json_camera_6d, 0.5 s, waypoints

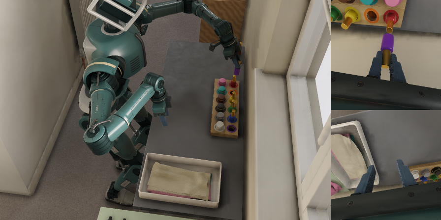R 0 34 1574, 21 67 72, 10 -74 66, 46. L 351 -223 1850, 44 69 57, 31 -71 63, 16. Base. Camera 1399, 0 -67 -75
{"right": {"position": [0.000, 0.034, 1.574], "rotation": [-0.974, 0.067, 0.219, 0.098, -0.742, 0.663], "gripper": 0.046}, "left": {"position": [0.351, -0.223, 1.850], "rotation": [-0.839, 0.100, 0.534, 0.315, -0.712, 0.627], "gripper": 0.016}, "base": [0.000, 0.000, 0.000]}

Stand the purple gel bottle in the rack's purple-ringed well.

{"right": {"position": [0.001, 0.034, 1.574], "rotation": [-0.973, 0.067, 0.219, 0.098, -0.742, 0.663], "gripper": 0.046}, "left": {"position": [0.317, -0.080, 1.723], "rotation": [-0.755, -0.027, 0.655, 0.515, -0.643, 0.567], "gripper": 0.000}, "base": [0.000, 0.000, 0.000]}
